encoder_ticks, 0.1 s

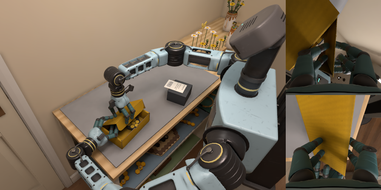R joints 88 6 -90 69 -86 91 77, 489 26 132, -11 3 -99, -96 25 11, 56, tips 19 -33 131, 19 39 131, -19 40 131, -19 -32 131. L joints 49 36 -60 63 -32 73 -58, 520 75 122, -9 -99 -9, 68 -13 72, 24, tips 18 24 130, 19 -17 129, -19 -23 130, -19 22 130. Torso joints 677. Base. Camera 148 548 846, 30 -66 -69, -91 -42 0
3050,2119,1027,2829,1073,3080,2922,56,19,-33,131,19,39,131,-19,40,131,-19,-32,131,2603,2458,1362,2763,1686,2882,1391,24,18,24,130,19,-17,129,-19,-23,130,-19,22,130,677,0,0,2048

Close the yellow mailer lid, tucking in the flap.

3046,2117,1027,2816,1076,3081,2912,55,19,-34,131,19,37,131,-19,38,131,-19,-33,131,2602,2454,1361,2758,1686,2884,1389,48,18,29,131,19,-38,131,-19,-34,130,-19,28,131,677,0,0,2048
